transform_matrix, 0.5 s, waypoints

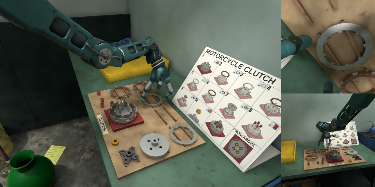R 564 -186 60, 0 0 -100, 10 100 0, 120, tips 0 -36 151, 73 42 152, -73 42 152. Base. Camera -96 -453 546, 73 40 -56, 49 -87 1
matrix: -0.995 0.100 -0.003 0.564 0.100 0.995 -0.002 -0.186 0.003 -0.002 -1.000 0.060; gripper: 0.120; thumb: 0.000 -0.036 0.151; index: 0.073 0.042 0.152; middle: -0.073 0.042 0.152
base: 0.000 0.000 0.000

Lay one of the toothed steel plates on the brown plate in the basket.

matrix: -0.995 0.099 -0.003 0.565 0.099 0.995 -0.002 -0.186 0.003 -0.002 -1.000 0.029; index: 0.072 0.042 0.152
